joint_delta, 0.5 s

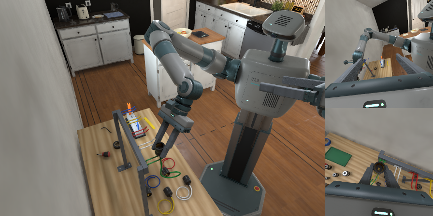R joints -46 142 52 108 -96 68 87, 698 -279 1332, 54 -19 -82, -33 -94 0, 39. L joints 81 20 -22 96 -53 87 -30, 479 20 1596, -36 -90 -26, -89 41 -20, 128. Torso joints 881. Camera 1119 -8 1948, -66 -40 -63, -50 87 -2

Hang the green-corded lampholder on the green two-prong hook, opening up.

R473495486484470474499490 L500500500501500500500500
